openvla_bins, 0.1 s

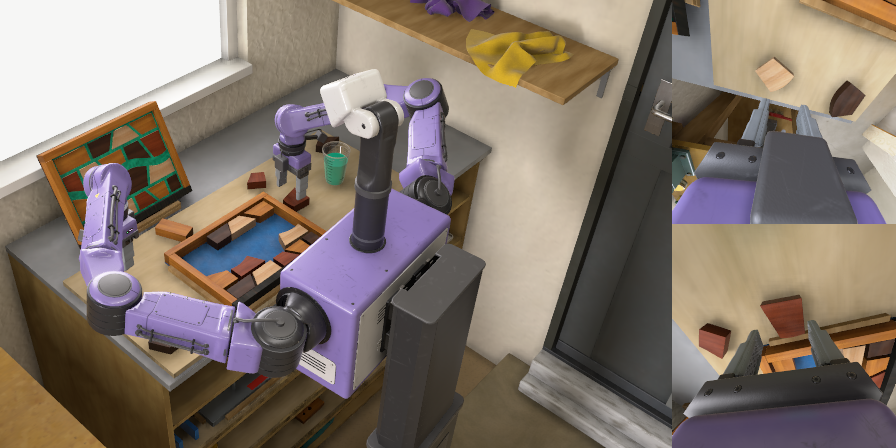R -116 -95 2214, -5 76 65, 70 49 -52, 64. L -476 75 1864, -5 76 65, 81 42 -42, 41. Base. Camera 1457, 5 -75 -65

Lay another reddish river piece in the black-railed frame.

130 129 131 128 128 128 174 128 128 128 128 128 128 112 128 128 128
